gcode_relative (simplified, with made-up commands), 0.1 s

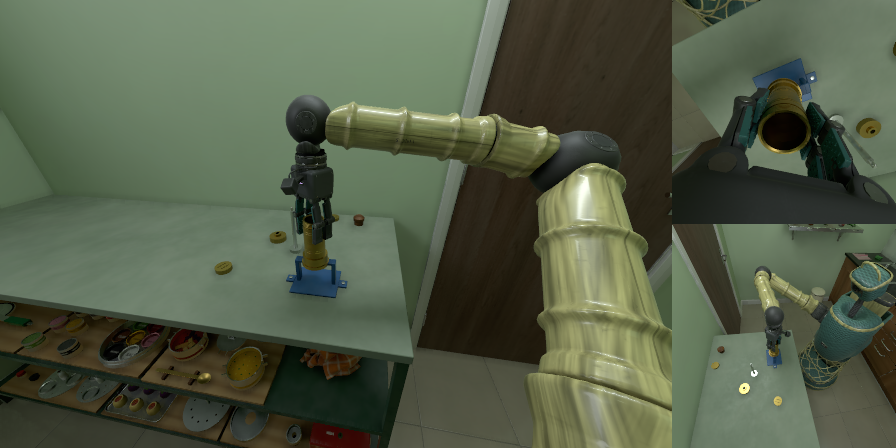R 588 -128 164, 0 1 -100, 91 42 1, 49. Base. Head -19 28. Camera 137 -29 421, 84 -28 -47, -32 -95 0

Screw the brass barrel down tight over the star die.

G91 G1 X0.0 Y0.0 Z0.0 A-0.1 B0.3 C-11.3 S39.5
